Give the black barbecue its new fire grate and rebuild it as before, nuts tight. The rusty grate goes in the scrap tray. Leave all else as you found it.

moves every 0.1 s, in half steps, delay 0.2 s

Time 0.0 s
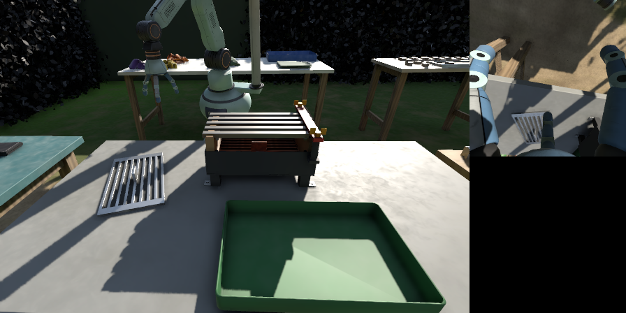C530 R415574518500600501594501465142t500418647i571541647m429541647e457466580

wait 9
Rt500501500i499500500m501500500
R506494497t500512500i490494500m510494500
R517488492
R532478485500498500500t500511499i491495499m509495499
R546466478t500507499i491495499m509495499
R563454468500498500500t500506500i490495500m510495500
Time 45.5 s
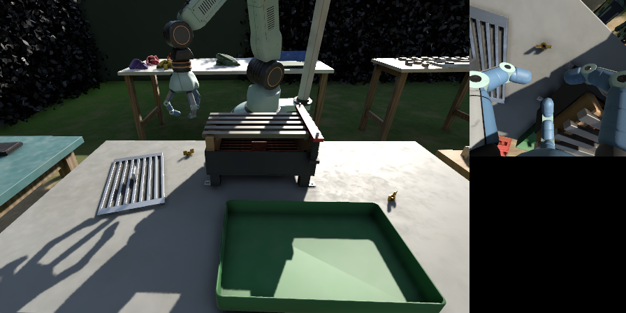C530 R460572449500600500600500502048t500468632i528516632m473515632e523461487

R611478468500502498500
R615482469
R615484469500502498500
R615484469500504498500
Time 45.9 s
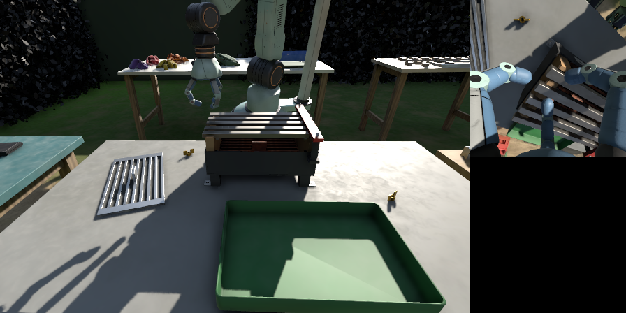C530 R481563443499600501600501501048t500468632i528516632m473515632e536458497

R616484467
R616486467500502498500
R616486467
R616486467498502498500
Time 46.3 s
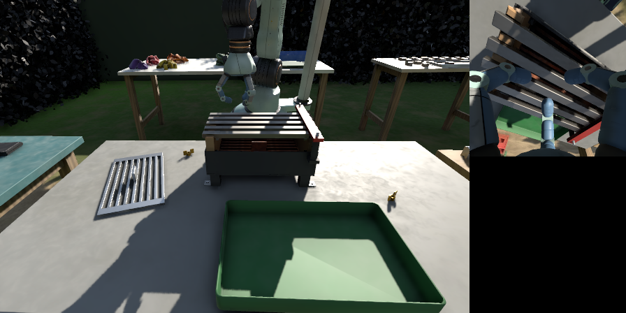C530 R507559435499600501600501499048t500468632i528516632m473515632e539457507

R615490469498504496500
R613494468
R607504468500502498500
R599516471500502498500
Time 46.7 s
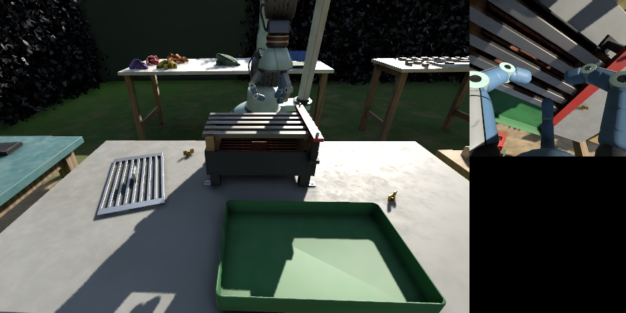C530 R532555428498600501600502497048t500468632i528516632m473515632e534457508

R576530479
R556540485
R531538491
R513526495
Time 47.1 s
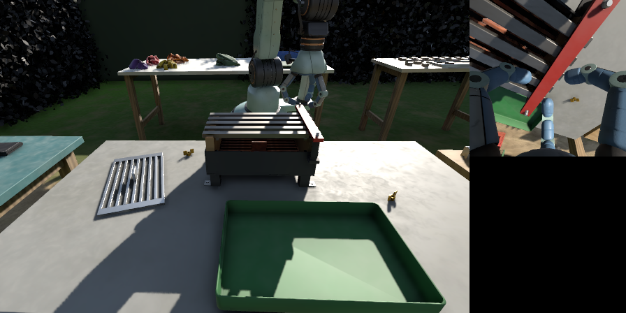C530 R550557423498600501600502496048t500468632i528516632m473515632e533458498

R502514498
hold
hold
hold
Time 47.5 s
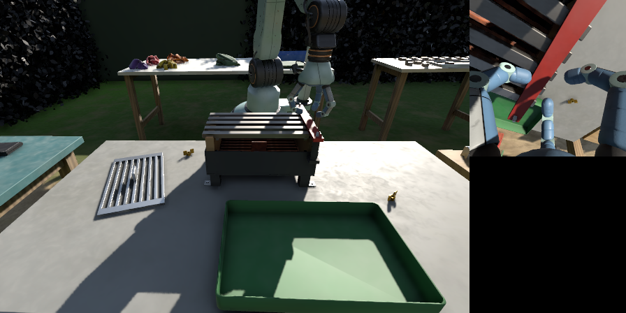C530 R556564421499600501600501496048t500468632i528516632m473515632e534459494

R500506500500502500500
R502514498
R502520498
R500524500
R500520500
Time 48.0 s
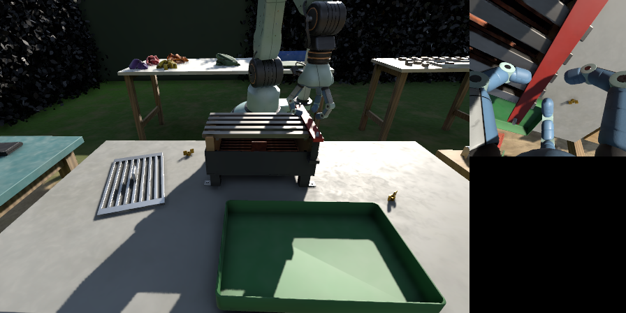C530 R556565421499600501600501495048t500468632i528516632m473515632e535459493

R500514500
R500508500
hold
hold
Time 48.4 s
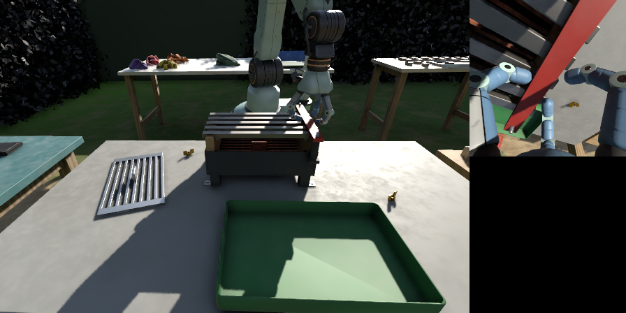C530 R556570421499600501600501495048t500468632i528516632m473515632e535459491

Rt500505500i495497500m505497500
Rt500511500i490494500m510494500
Ri490494500m510494500
Rt500501500i490494500m510494500
Rt500503498i498498498m503498498
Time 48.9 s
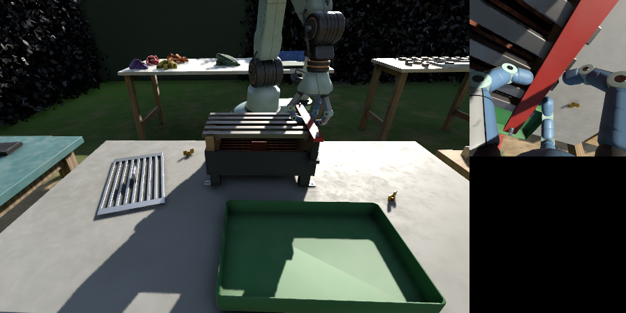C530 R556570421499600501600501495039t500472633i524514632m476513632e535459490

Rt500510493i491493492m510493491
Rt500518490i485489486m516489485
R500502500t500519489i484488486m516487485
Rt500521489i486486489m513486489
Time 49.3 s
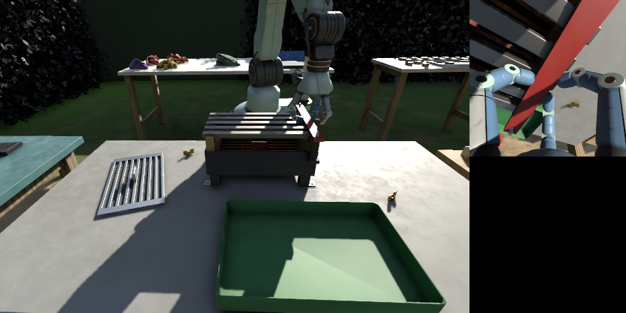C530 R556570421499600501600501495029t500474633i517511632m483511632e535459490

Rt500521488i492486492m508485492
R500502500t500520488i495486493m505485493
Ri495485493m505484493
hold
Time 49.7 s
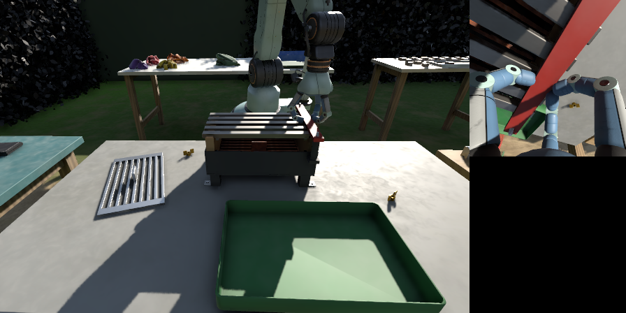C530 R556570421499600501600501495020t500474633i508512628m492512628e535459490

hold
Rt500521486i497484493m503484493
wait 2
R500494500t500521485i498484493m502483493
R500488502
R502484502i499483493m501482493
R502482500
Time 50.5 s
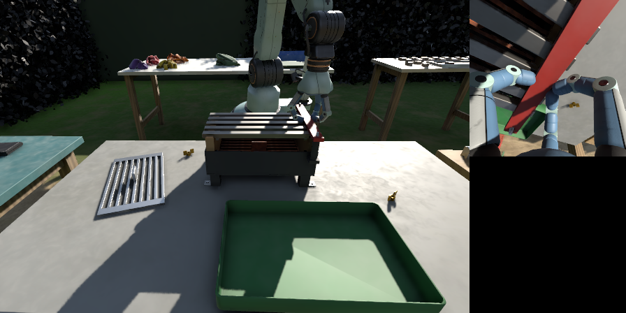C530 R556570421499600501600501495020t500474633i508511629m492511629e535459491

R500486500i500483494m500482494
hold
Rt500522484i501483494m499482494
hold
